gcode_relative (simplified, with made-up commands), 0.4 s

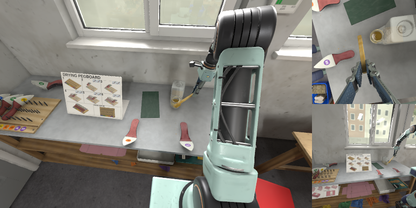R 580 -35 227, -4 16 -99, 100 2 -4, 13. Base. Head 6 49. Camera -3 143 764, 66 7 -75, 10 -99 0

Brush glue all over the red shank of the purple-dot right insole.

G91 G1 X-45.4 Y-38.6 Z-46.0 A16.2 B0.3 C1.4 S9.2
